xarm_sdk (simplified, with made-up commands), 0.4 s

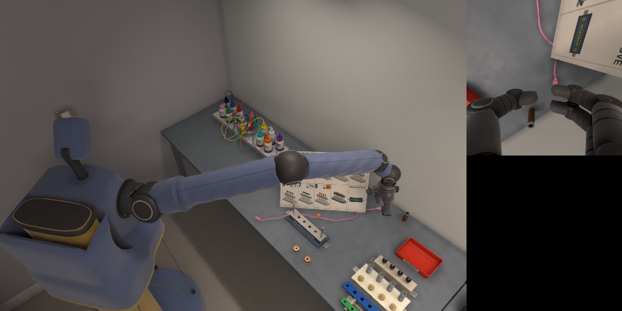R 445 -1180 89, 13 -9 -99, 98 18 11, 20, tips 0 -22 157, 15 20 159, -15 21 159. Base. Camera -585 -845 1402, 67 24 -70, 23 -97 -10
arm.set_servo_cartesian([445.0, -1180.2, 89.1, 173.4, 6.3, 99.8])
arm.set_gripper_position(112)
arm.move_thumb(0.0, -22.0, 157.0)
arm.move_index(15.2, 20.5, 159.0)
arm.move_middle(-15.2, 20.5, 159.2)
base.move(0.0, 0.0, 0.0)

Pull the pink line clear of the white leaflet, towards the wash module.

arm.set_servo_cartesian([464.5, -1175.0, 70.4, 177.0, 3.6, 104.0])
arm.set_gripper_position(102)
arm.move_thumb(0.0, -21.7, 158.4)
arm.move_index(15.2, 20.2, 160.1)
arm.move_middle(-15.2, 20.3, 160.1)
